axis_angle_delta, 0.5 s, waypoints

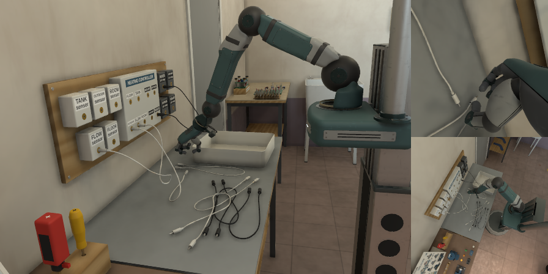R 632 -113 102, 6 -36 -93, 95 29 -6, 12, tips 18 28 106, 18 66 107, 6 43 74. Base. Camera 173 1135 566, 28 -92 -28, -96 -28 -5

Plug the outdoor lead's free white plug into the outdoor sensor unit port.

position: 0.7 -1.9 -1.9; rotation: 0.23 -0.53 -0.82 4.9; gripper: 1.3; thumb: 0.0 0.0 0.0; index: 0.0 0.1 0.0; middle: 0.0 0.0 0.0
base: 0.0 0.0 0.0
